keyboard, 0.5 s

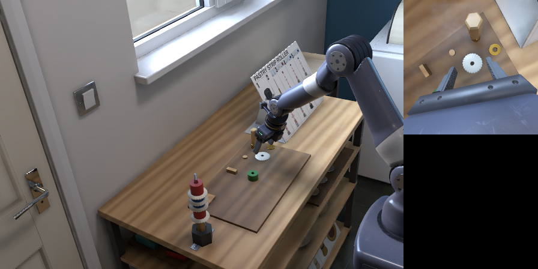R 152 918 1365, -25 92 30, 76 0 65, 71. Base. Camera 984, -5 53 85, 100 9 0

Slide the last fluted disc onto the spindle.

> a5 f30 w6
